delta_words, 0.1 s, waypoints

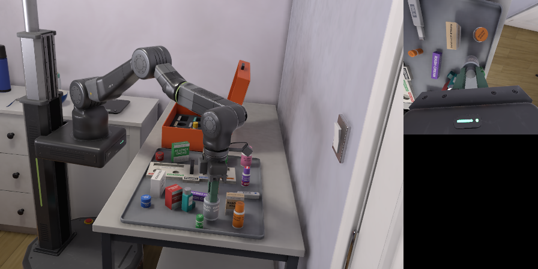R 67 587 978, 0 100 0, 15 0 -99, 22. Camera 1511, 2 38 92, 100 -6 0

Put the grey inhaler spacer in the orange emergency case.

R up 47 away 10 tipaway 0 close 4
